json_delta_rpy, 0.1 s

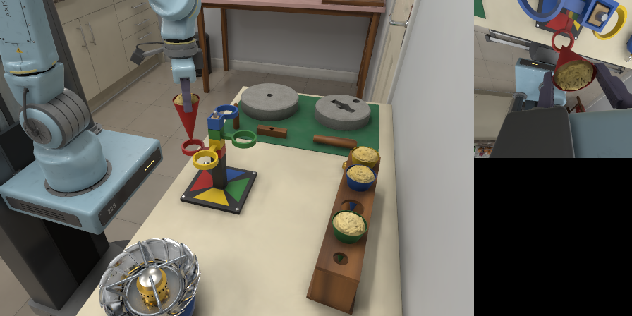R 353 100 233, 1 -6 -100, 50 -87 6, 57. Base. Camera 687 -497 568, -27 75 -61, 95 32 -3

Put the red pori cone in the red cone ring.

{"arm": {"position": {"x": 1.2, "y": -1.4, "z": -8.2}}}
